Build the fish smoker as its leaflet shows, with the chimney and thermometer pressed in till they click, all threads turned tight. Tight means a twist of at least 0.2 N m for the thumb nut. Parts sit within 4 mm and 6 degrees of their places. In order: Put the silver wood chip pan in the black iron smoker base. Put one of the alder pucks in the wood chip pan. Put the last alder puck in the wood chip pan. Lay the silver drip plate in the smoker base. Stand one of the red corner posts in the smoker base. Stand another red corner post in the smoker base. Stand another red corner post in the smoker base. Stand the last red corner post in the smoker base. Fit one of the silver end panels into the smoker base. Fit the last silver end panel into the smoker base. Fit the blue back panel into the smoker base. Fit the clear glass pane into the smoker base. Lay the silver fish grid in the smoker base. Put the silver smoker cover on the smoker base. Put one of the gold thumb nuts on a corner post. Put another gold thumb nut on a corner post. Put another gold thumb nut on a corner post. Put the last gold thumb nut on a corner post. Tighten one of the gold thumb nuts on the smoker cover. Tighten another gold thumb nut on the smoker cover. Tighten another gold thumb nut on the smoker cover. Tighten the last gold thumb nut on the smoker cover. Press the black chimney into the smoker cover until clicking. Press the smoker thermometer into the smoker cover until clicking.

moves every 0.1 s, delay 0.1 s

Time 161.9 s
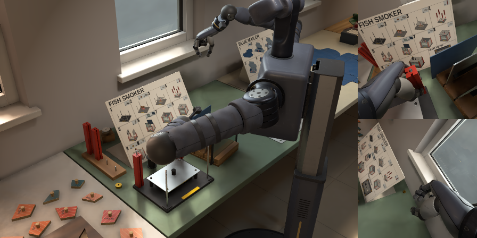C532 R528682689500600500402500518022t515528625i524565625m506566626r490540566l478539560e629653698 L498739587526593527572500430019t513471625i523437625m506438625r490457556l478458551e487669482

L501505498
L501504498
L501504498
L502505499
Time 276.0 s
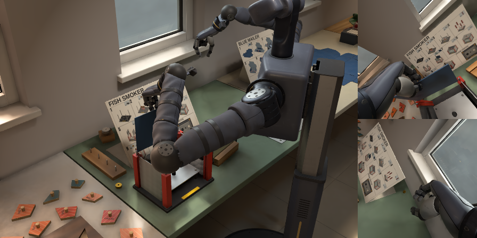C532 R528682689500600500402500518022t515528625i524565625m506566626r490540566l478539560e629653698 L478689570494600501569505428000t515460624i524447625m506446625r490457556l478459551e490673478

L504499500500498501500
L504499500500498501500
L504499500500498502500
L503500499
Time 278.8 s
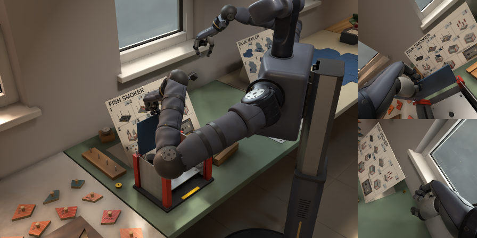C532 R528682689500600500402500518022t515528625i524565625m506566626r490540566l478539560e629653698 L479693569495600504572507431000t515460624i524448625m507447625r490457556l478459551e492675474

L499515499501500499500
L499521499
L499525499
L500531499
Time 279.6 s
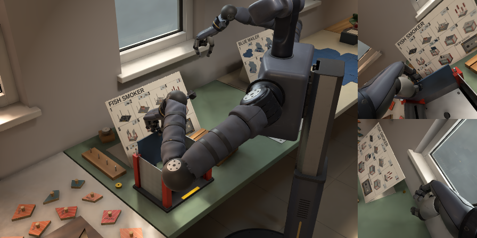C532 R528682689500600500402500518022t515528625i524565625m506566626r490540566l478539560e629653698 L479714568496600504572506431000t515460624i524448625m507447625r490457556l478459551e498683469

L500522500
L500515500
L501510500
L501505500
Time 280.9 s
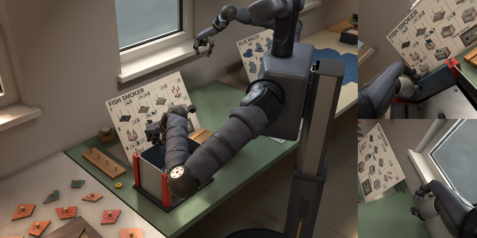C532 R528682689500600500402500518022t515528625i524565625m506566626r490540566l478539560e630653697 L479726568496600505572506431000t515461624i524447625m507446625r490457556l478459551e502688468

Lt500503500i500497500m500497500
Lt500504500i500496500m500496500
Lt500509500i500490500m500490500r500502503l500500503
Lr500503504l500501503
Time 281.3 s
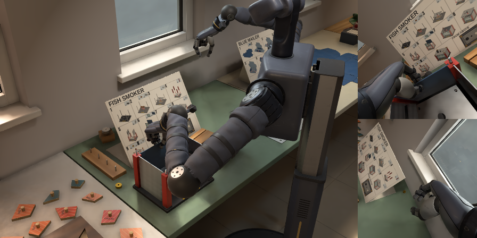C532 R528682689500600500402500518022t515528625i524565625m506566626r490540566l478539560e630653697 L479726568496600505572506431008t515465624i524443625m507442625r490457556l478459551e502688468

Li500493500r500501505l501502506
Lr500501503l500501504
hold
Lr500500502l500500502
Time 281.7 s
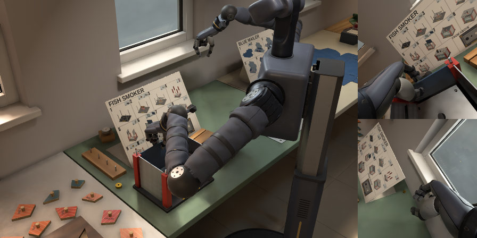C532 R528682689500600500402500518022t515528625i524565625m506566626r490540566l478539560e630653697 L479726568496600505572506431022t515472624i524435625m507434625r490460562l478460557e502688468

Lr500500502
Lr500500502
Lr500500502l501500501
L500498500r500500502
L500495500r500500502
L500491500l500501501
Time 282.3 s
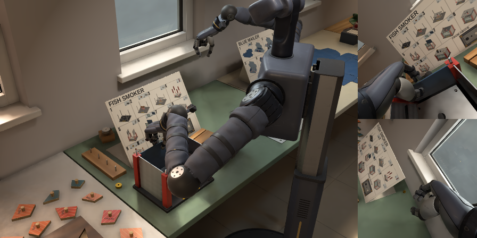C532 R528682689500600500402500518022t515528625i524565625m506566626r490540566l478539560e630653697 L479725568496600505572506431023t515472624i524434625m507434625r490460565l479460559e502688468

L500488499
L500486499
L500486500
L500491500
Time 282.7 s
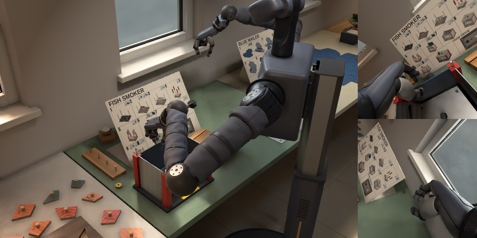C532 R528682689500600500402500518022t515528625i524565625m506566626r490540566l478539560e630653697 L479720568496600505572506431023t515472624i524434625m507434625r490460566l478461560e501686468

L500497500
hold
hold
R502504497500495500500t500497500i500503500m500502500 L499494498
R505508493501489501500 L497487494
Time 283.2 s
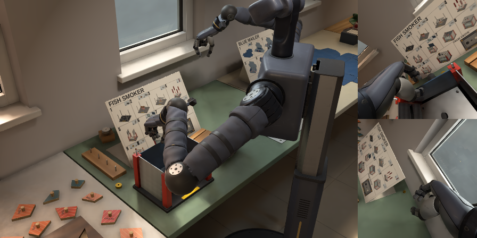C532 R528682689500600500402500518022t515528625i524565625m506566626r490540566l478539560e630653697 L479719568496600505572506431023t515472624i524434625m507434625r490460566l478461560e500685469

R508512489502483501500i500502500 L492482485499499499500
R510515485502479501500 L487480474499499498500
R511519481502475502500 L482477464498497498500
R510520479502472502500 L479474457498495498500
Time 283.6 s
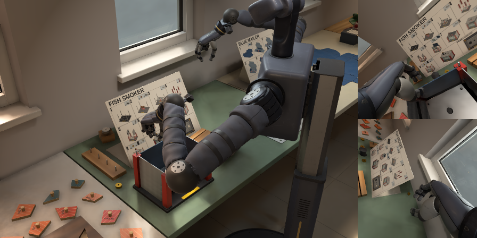C532 R531687684498600502400499495027t515526625i524568626m506568626r490540566l478539560e634652696 L475712562497600504573505431023t515472624i524434625m507434625r490460566l478461560e501680464

R509520476502471502500 L480472453498492497500
R508519474501471502500 L483470452498489498500
R506518470501470502500 L486470451498490499500
R504516466501470503500 L488470450498492499500
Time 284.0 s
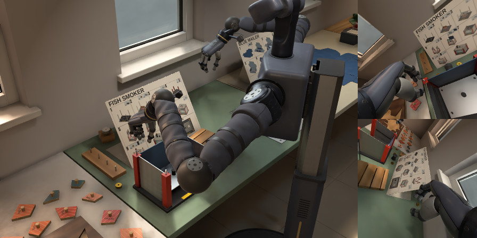C532 R535696674494600504411496454027t515525625i524568626m506568626r490540566l478539560e637651694 L467699542500600501580500440023t515472624i524434625m507434625r490460566l478461560e510668451

R501514462501470503500 L490473453499494499500
R499513458501470502500 L492476458500497500500
R497512456500471502500 L494481465
R497511454500471502500 L495485472500499500500
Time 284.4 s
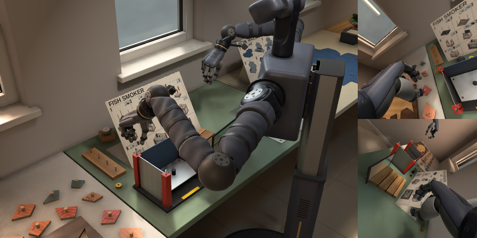C532 R536702658489599501441494419027t515525625i524568626m506568626r490540566l478539560e629654698 L463688521501600500585499448023t515472624i524434625m507434625r490460566l478461560e524657441

R497510454500470502500 L496489480501499500500
R498509454500470502500 L497492486
R500509455499471502500e452511505 L498496493
R503509456499471502500e451512501
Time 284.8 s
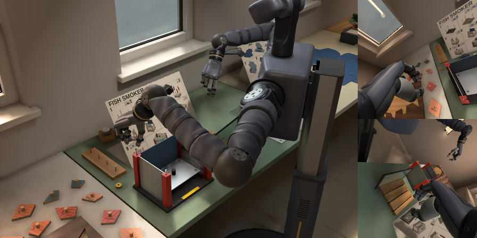C532 R535707637486599496483493402027t515525625i524568626m506568626r490540566l478539560e611660702 L461682512500600501586500449023t515472624i524434625m507434625r490460566l478461560e531651438

R506509459500471501500e452514499 L500500500
R509509462500471501500e451514494
R511509465500471501500
R513509467500471501500
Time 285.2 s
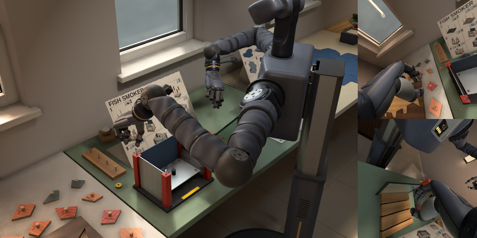C532 R537711619487599490527493404027t515525625i524568626m506568626r490540566l478539560e590666701 L461682511500600500586500449023t515472624i524434625m507434625r490460566l478461560e531652438

R514509471500473501500
R514508475500476501500
R512507480499480501500
R510505484499484501500
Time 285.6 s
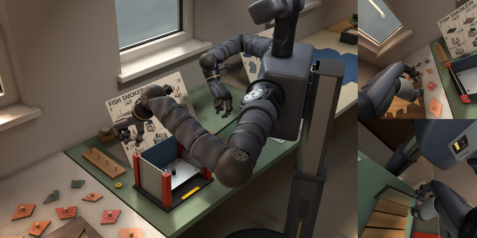C532 R543715606491599485563494423027t515525625i524568626m506568626r490540566l478539560e572671695 L461682511500600500586500449023t515472624i524434625m507434625r490460566l478461560e531652438

R508503488500489501500e482502491
R506502492500492500500e487501493
R503501496e493500496
R501501499500499500500
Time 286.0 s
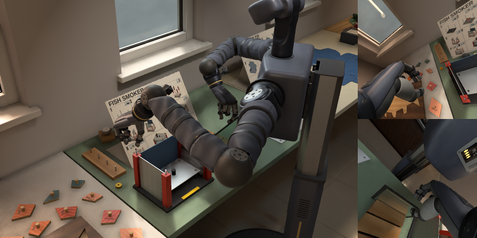C532 R547717600493598483577495436027t515525625i524568626m506568626r490540566l478539560e564674691 L461682511500600500586500449023t515472624i524434625m507434625r490460566l478461560e531652438

hold
hold
hold
R500506499t500504500i500496500m500496500
R501513498t500506499i500498499m500498499r500501499
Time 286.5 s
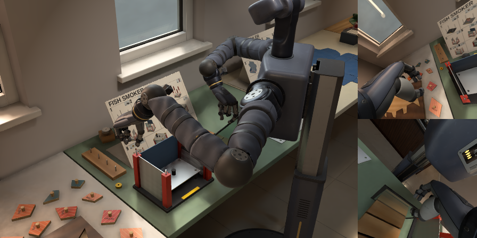C532 R547717600493598483577495437027t515525625i524568626m506568626r490540566l478539560e563673691 L461682511500600501586500449023t515472624i524434625m507434625r490460566l478461560e531652438

R501516498t500504500i500497500m500497500r500501500
R500516499t500505499i500498500m500498499r500500499
R500515500t500499500m500499500r500500501
R501513500t500499500i500499500
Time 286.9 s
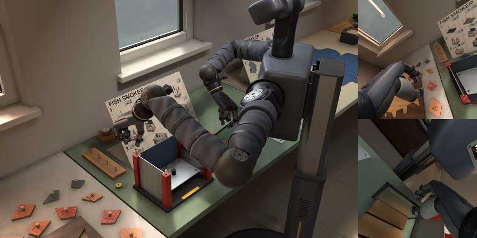C532 R547723599493598483577495437019t515531624i524564625m506564625r490540566l478539560e563677690 L461682511500600501586500449023t515472624i524434625m507434625r490460566l478461560e531652438

R500508501
hold
hold
hold
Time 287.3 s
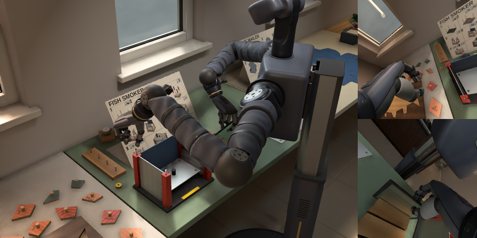C532 R547727599493598483577495437019t515530624i524563625m506564625r490540567l478539560e564679690 L461682511500600501586500449023t515472624i524434625m507434625r490460566l478461560e531652438

Rt500504500i500495500m500496500
hold
Rt500504500i500495500m500496500
Rt500504500i500495500m500496500
Rt500504500i500495500m500496500
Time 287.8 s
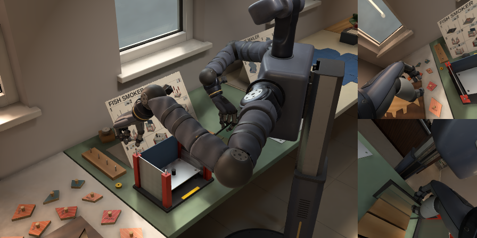C532 R547727599493598483577495437010t515534624i524558625m506560625r490540567l478539560e564679690 L461682511500600501586500449023t515472624i524434625m507434625r490460566l478461560e531652438

Rt500504500i500494500m500496500
Rt500504500i500494500m500495500
Rt500504500m500496500
Rt500499500i500499499m500495500
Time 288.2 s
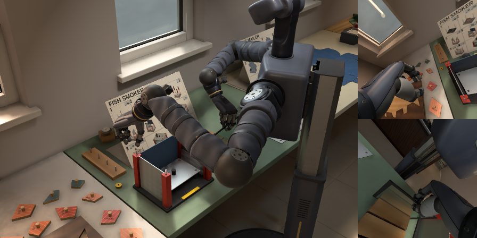C532 R547727599493598483577495437001t515538625i524553626m506554625r490540567l478539560e564679690 L461682511500600501586500449023t515472624i524434625m507434625r490460566l478461560e531652438

Rt500506498i499495498m500499499r500500499
Rt501512495i498493497m500497497r500500497l501500497
Rt502519493i498494497m500496496
Rr500500497
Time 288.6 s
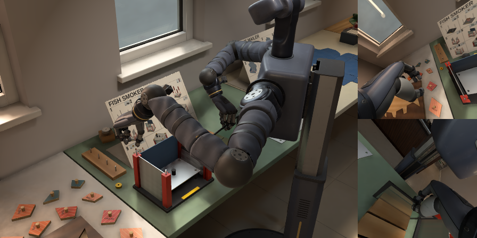C532 R547727599493598483577495437000t515537624i524550625m506552624r490540565l479539558e564679690 L461682511500600501586500449023t515472624i524434625m507434625r490460566l478461560e531652438

R500494500m500497499r500500497l501500497
R500483499t502517494r500500497 L500500499499499500500
R500474499r500500497
R500468499500500500500r500500497l500500498
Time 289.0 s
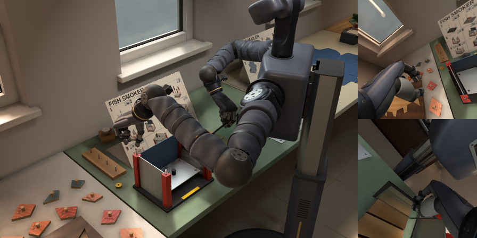C532 R547722599493598483577495437000t515537624i523550625m506552624r490540561l479539555e564677690 L461682511500600500586500449023t515472624i524434625m507434625r490460566l478461560e531652438

R499462494500502500500e490480500
R498456487500505500500i499496498m499495497r500501497l500501498e484476496
R495451481500508500500e479474492
R493447475500510500500e474471487
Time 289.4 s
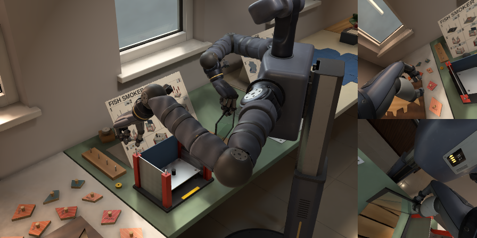C532 R547705596492598484574495433000t514538624i523548625m506553624r490540558l479540553e559669690 L461682511500600500586499449023t515472624i524434625m507434625r490460566l478461560e531652438

R490447470500510500500t504517494r499501499l500501499e470469483
R487451467499509500500e468468477
R483459465499507500500e469470472
R479470464499504500500i499497499r500501499l500501499e470476470
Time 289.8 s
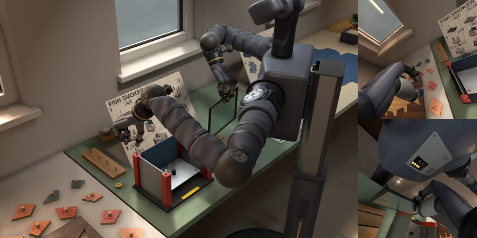C532 R542683582490598485564495423000t514537624i523549625m506553624r490541557l479541552e547656682 L461682511500600500586500449023t515472624i524434625m507434625r490460566l478461560e531652438

R474482461499501501500e469485464
R466492457499498501500e468493459
R461497453498497501500e469498453
R459499452498496501500e472501450
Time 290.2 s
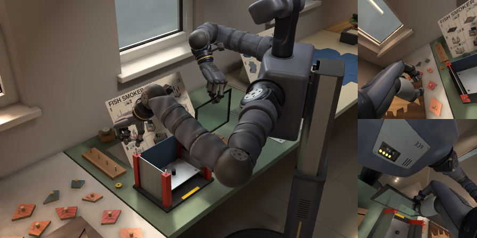C532 R529676564489598484563494423000t514538624i523550626m506553624r490542556l478542551e533648666 L461682511500600499586499449023t515472624i524434625m507434625r490460566l478461560e531652438

R461501455498495501500e477504452
R465504461497496501500e483502457
R472509469498497501500e490493467
R480515478498497501500e495489478
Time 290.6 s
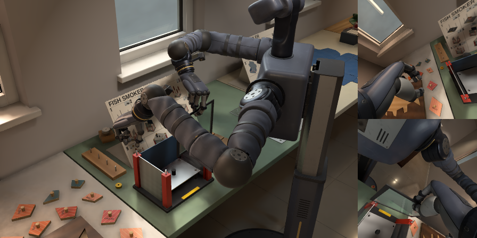C532 R513677545491598481568492427000t514538624i523550626m506553624r490542556l478542551e523649645 L461682511500600500586499449023t515472624i524434625m507434625r490460566l478461560e531651438

R487517487e498490488
R493516495e500492496
R498511499e501493500
hold
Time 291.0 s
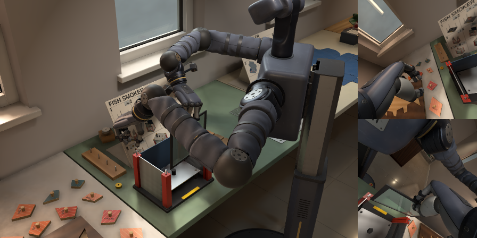C532 R508685540490597480570492429000t514538624i523550626m506553624r490542556l478542551e521645638 L461682511500600500586499449023t515472624i524434625m507434625r490460566l478461560e531652438

R501500501
hold
hold
hold
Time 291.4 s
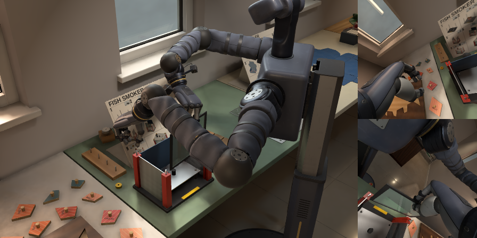C532 R508685540490597479570492429000t514538624i523550626m506553624r490542556l478542551e521644638 L461682511500600500586500449023t515472624i524434625m507434625r490460566l478461560e531652438

hold
hold
hold
hold
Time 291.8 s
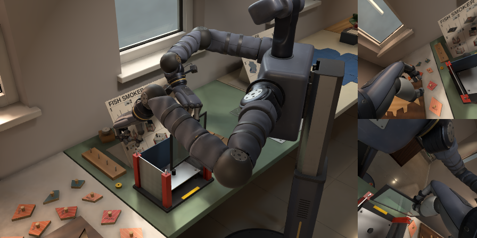C532 R508685540490597479570492429000t514538624i523550626m506553624r490542556l478542551e521644638 L461682511500600500586499449023t515472624i524434625m507434625r490460566l478461560e531652438

R501501499
R502502498
R503503497
R503503497
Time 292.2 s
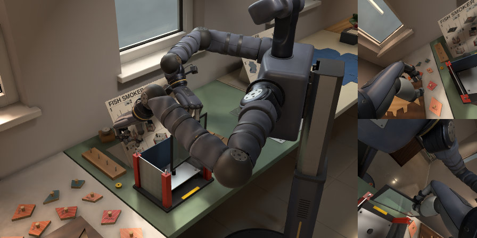C532 R508686539490597479570492429000t514538624i523550626m506553624r490542556l478542551e521644638 L461682511500600500586499449023t515472624i524434625m507434625r490460566l478461560e531652438

R503503497
R503503497
R502504498
R501504500
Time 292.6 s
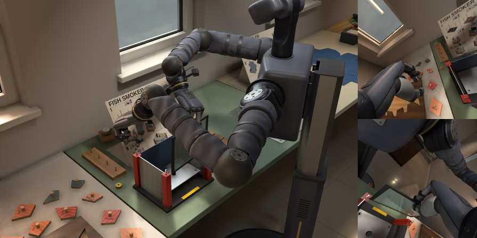C532 R509688538490597479570492429000t514538624i523550626m506553624r490542556l478542551e521645637 L461682511500600500586499449023t515472624i524434625m507434625r490460566l478461560e531652438

R500503500
R500503501
R500502501500501500500
R500500502500502500500
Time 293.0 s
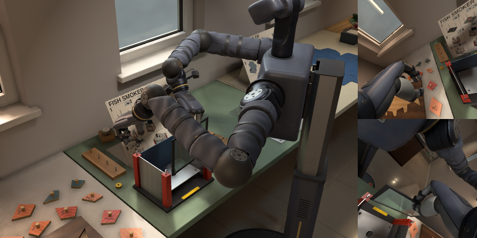C532 R509690538490597479569492429000t514538624i523550626m506553624r490542556l478542551e521646637 L461682511500600500586499449023t515472624i524434625m507434625r490460566l478461560e531652438

R500499502500503501500
R500499502500503501500
R500499503500503500500
R500499503500502500500
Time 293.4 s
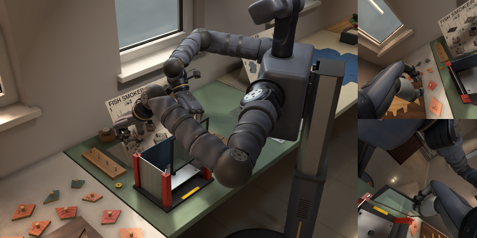C532 R509690539489597480566492426000t514538624i523550626m506553624r490542556l478542551e521646638 L461682511500600500586499449023t515472624i524434625m507434625r490460566l478461560e531652438

R500499502500502501500
R500499502500503501500
R499499502500503500500
R499499502500503500500
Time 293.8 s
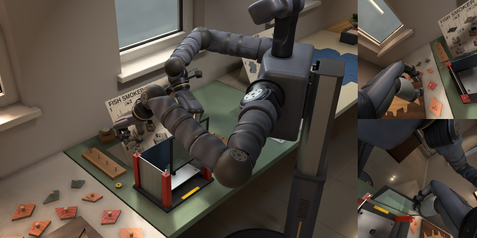C532 R509690540487597480563493423000t514538624i523550626m506553624r490542556l478542551e522645640 L461682511500600500586499449023t515472624i524434625m507434625r490460566l478461560e531652438

R500499502e502496505
R500499502500502500500e502494504
hold
hold
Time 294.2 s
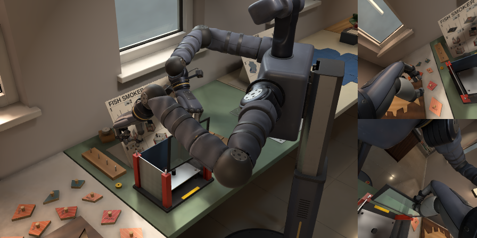C532 R508690540487597481561493421000t515538624i523550626m506553624r490542556l478542551e522644641 L461682511500600500586499449023t515472624i524434625m507434625r490460566l478461560e531652438

hold
hold
Rt504517494i499496498m500494497r500501500
hold
hold
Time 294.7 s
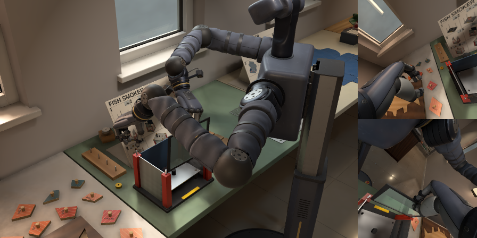C532 R508690540487597481561493421000t515538624i524550626m506553624r490542556l478542551e522643641 L461682511500600500586499449023t515472624i524434625m507434625r490460566l478461560e531652438

hold
R500500501499499500500
R500502501499499499500
R500503500
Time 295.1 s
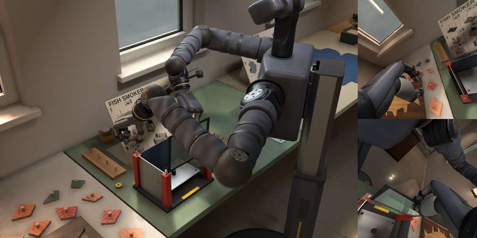C532 R508690540487597480561492421000t515538624i524550626m506553624r490543556l478542551e522644641 L461682511500600500586499449023t515472624i524434625m507434625r490460566l478461560e531652438

R500504499501500499500
R499505499
R499505499
R500498500
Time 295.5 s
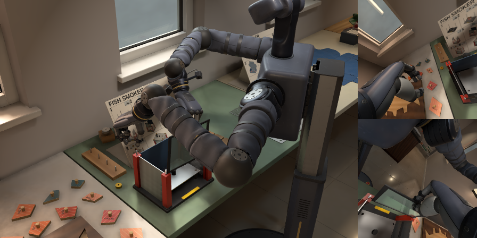C532 R508691540488597481561492422000t515538624i524550626m506553624r490543556l478542551e522645641 L461682511500600500586500449023t515472624i524434625m507434625r490460566l478461560e531652438

hold
hold
hold
hold
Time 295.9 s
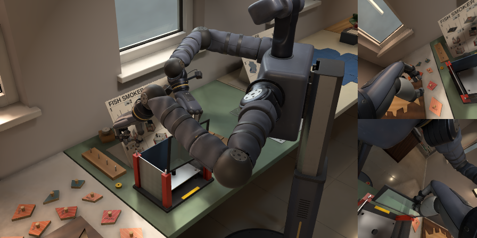C532 R508691540488597481561492422000t515538624i524550626m506553624r490543556l478542551e522645641 L461682511500600500586499449023t515472624i524434625m507434625r490460566l478461560e531652438

hold
hold
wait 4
R500498500501500499500t504517493i499497499
R500498500502500498500
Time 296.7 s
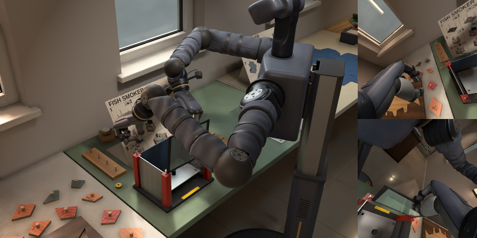C532 R508691540488597481561492421000t515538624i524550626m506553624r490543556l478542551e522645641 L461682511500600500586499449023t515472624i524434625m507434625r490460566l478461560e531652438

R500498500
R500498500501501499500
R500498500502501499500
R500500500502500499500
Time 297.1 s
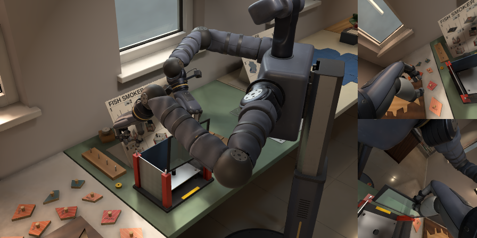C532 R508690540490598483561492421000t515539624i524551626m506553624r490543556l478542551e522644640 L461682511500600500586499449023t515472624i524434625m507434625r490460566l478461560e531652438

R500503499
R500505499500500499500
R499504499501500499500
R499503499501500499500
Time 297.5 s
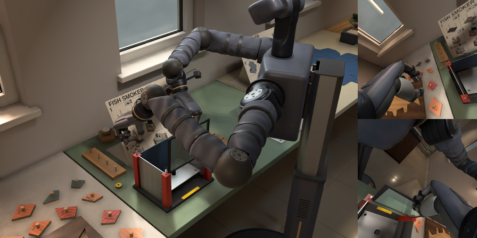C532 R508692540492598484561493421000t515539624i524551626m506553624r490543556l478542551e521645638 L461682511500600500586499449023t515472624i524434625m507434625r490460566l478461560e531652438

R499502499501500499500
R499502499
R498501499501500499500
R499500499
